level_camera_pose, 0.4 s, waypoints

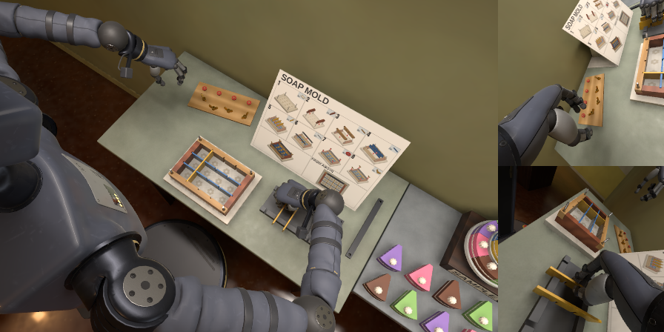R 117 1008 277, 0 100 1, -82 -1 57, 0, tips 15 36 124, 25 51 126, 6 52 124, -10 40 60, -21 40 54. L -241 851 634, 0 100 0, -98 0 -20, 37, tips 15 -21 125, 23 -72 126, 6 -73 125, -10 -40 66, -21 -39 60. Base. Camera 1054, 1 93 38, 100 -1 0
R529752319500600501418499557000t500500500i500500500m500500500r500500500l500500500 L440713409500600500402500480037t500500500i500500500m500500500r500500500l500500500 B500500500

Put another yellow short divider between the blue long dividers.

R528740320500600501418499557000t501511497i497493497m500496498r500501496l500501497 L440713408500600500402500480037i501499500m501500500l500499498
